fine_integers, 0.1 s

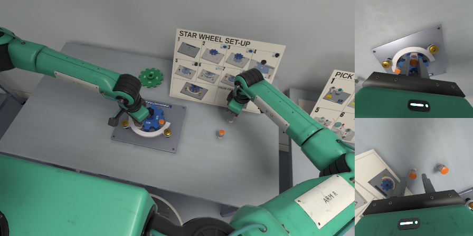R 585 -340 74, 0 -1 -100, -92 39 0, 44. L 448 24 106, 0 1 -100, 49 87 0, 22. Base. Camera 116 -201 825, 46 10 -88, 22 -98 1
58548,-33997,7431,17347,-26153,118,4404,44759,2396,10578,-7941,-30335,-100,2160,0,0,0

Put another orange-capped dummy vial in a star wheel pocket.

58510,-34002,7448,17346,-26153,125,4404,45681,2571,9685,-7447,-30541,-109,18,9,1,3
